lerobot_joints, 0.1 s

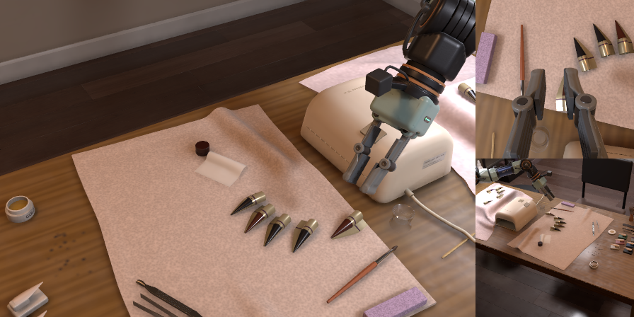R joints -44 8 92 -23 -68 -142, 423 294 122, 62 10 -78, 16 -99 -1, 18. Torso joints 414. Base. Camera 880 713 650, -40 -66 -64, -85 52 0
{"j1.pos": -44.1, "j2.pos": 7.5, "j3.pos": 92.1, "j4.pos": -22.5, "j5.pos": -67.8, "j6.pos": -142.2, "grip.pos": 19, "t1.pos": 413.9, "forward.pos": 0.0, "left.pos": 0.0, "turn_left.pos": 0.0}

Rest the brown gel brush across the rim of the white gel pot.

{"j1.pos": -50.4, "j2.pos": 8.9, "j3.pos": 80.8, "j4.pos": -35.7, "j5.pos": -55.7, "j6.pos": -127.6, "grip.pos": 19, "t1.pos": 413.9, "forward.pos": 0.0, "left.pos": 0.0, "turn_left.pos": 0.0}
